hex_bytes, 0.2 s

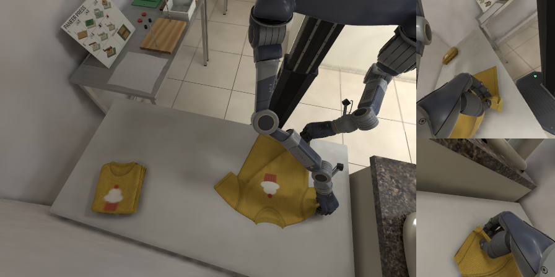R 494 929 122, 0 100 1, 54 0 -84, 10, tips 16 38 121, 21 62 124, 4 64 124, -12 62 122, -28 64 109. L 454 820 412, -1 100 0, 99 1 -17, 0, tips 15 -42 123, 22 -56 125, 4 -57 124, -12 -51 121, -28 -54 109. Base. Camera 943, -2 90 44, 100 3 0

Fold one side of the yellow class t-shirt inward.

8067FA7ED7E97F4800EEA8018138027FF7EE7FF8017EE7FD8007EB8007FF7F0800800800800800800800FFF800800800800800800800800800800800800800800800800800800
